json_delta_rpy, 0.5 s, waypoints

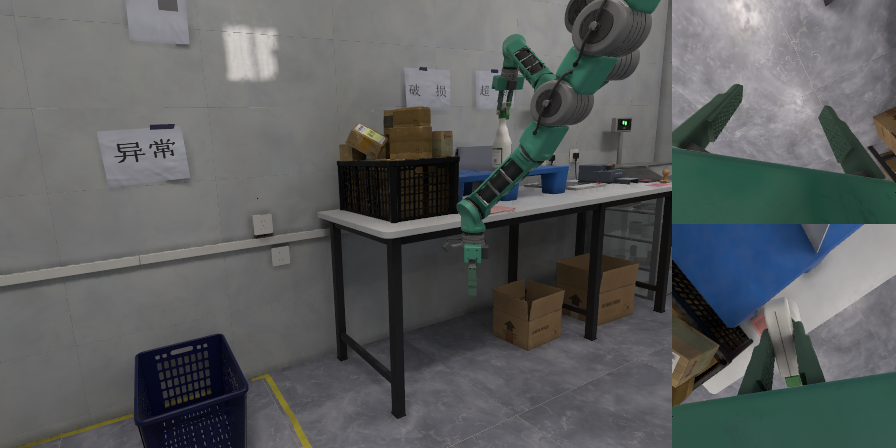R 223 -667 1171, 13 -31 -94, -92 -40 0, 24. L 325 -54 607, 0 0 -100, 0 -100 0, 104. Base. Camera 300 1192 1047, 35 -92 -18, -94 -34 -5

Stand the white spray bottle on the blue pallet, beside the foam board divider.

{"right": {"position": {"x": 93.0, "y": -89.1, "z": 1.4}, "rotation": {"roll": -0.2, "pitch": -0.2, "yaw": 6.5}, "grip": 0.00}, "left": {"position": {"x": 0.2, "y": -1.0, "z": 0.1}}, "base": {"forward": 0.1, "left": 0.1, "turn_left": 0.0}}
